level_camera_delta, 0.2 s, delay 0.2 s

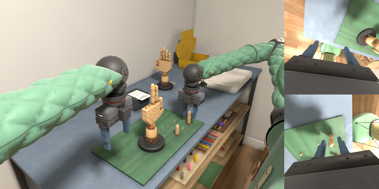R 214 537 870, 0 100 0, 77 0 -63, 38. L -85 397 520, 0 100 0, 54 0 84, 81. Camera 603, -1 44 90, 100 3 0

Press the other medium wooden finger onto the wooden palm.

R500507500500500500500 L500500500
